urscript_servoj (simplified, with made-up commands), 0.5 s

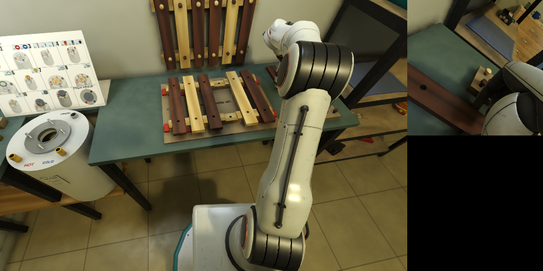R joints 13 35 77 -60 70 67, 721 -267 23, 0 0 -100, 17 -99 0, 28, tips 21 33 176, 21 102 178, 9 62 105, -14 57 94, -30 56 84. Torso joints 367. Camera 15 153 604, 58 -2 -82, -3 -100 0
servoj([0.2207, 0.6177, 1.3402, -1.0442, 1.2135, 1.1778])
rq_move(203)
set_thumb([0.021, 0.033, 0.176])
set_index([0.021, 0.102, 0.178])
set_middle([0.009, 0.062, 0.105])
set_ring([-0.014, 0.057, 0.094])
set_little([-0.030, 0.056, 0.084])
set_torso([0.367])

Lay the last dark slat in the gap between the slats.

servoj([0.2194, 0.5923, 1.3150, -1.0416, 1.2617, 1.1252])
rq_move(237)
set_thumb([0.023, 0.055, 0.172])
set_index([0.025, 0.079, 0.173])
set_middle([0.009, 0.062, 0.098])
set_ring([-0.014, 0.057, 0.088])
set_little([-0.029, 0.057, 0.079])
